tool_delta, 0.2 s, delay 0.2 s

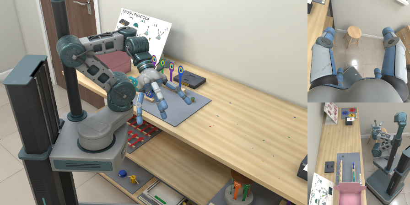R 30 687 963, 37 63 -68, -93 27 -26, 160, tips 0 -93 158, 93 0 158, 0 93 158, -93 0 158. Base. Camera 973, 0 56 83, 100 1 0

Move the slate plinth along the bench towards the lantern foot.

R501500501 B506500526
